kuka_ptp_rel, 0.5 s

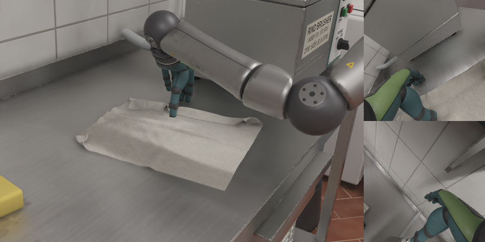R joints 98 16 -68 73 -120 93 -130, 662 -40 1239, 0 0 -100, 100 2 0, 96, tips 15 -12 123, 21 106 124, 4 106 125, -13 107 122, -28 104 102. L joints 42 28 -36 79 78 -84 -64, 557 139 874, 1 -2 -100, 1 100 -2, 80, tips 15 3 124, 21 -93 126, 4 -93 125, -13 -93 122, -27 -94 107. Camera 288 1147 1313, 23 -88 -42, -96 -28 7

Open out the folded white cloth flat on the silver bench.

L: PTP_REL {A1 0.19, A2 -0.69, A3 -0.37, A4 -0.13, A5 -0.44, A6 0.27, A7 0.49}
L: GRIP(92.3)
L: SET_thumb({thumb_x -0.8, thumb_y 4.4, thumb_z -0.2})
L: SET_index({index_x 0.1, index_y -4.4, index_z 0.0})
L: SET_middle({middle_x -0.1, middle_y -3.9, middle_z 0.0})
L: SET_ring({ring_x -0.2, ring_y -4.0, ring_z 0.1})
L: SET_little({little_x -0.5, little_y -3.1, little_z -1.6})
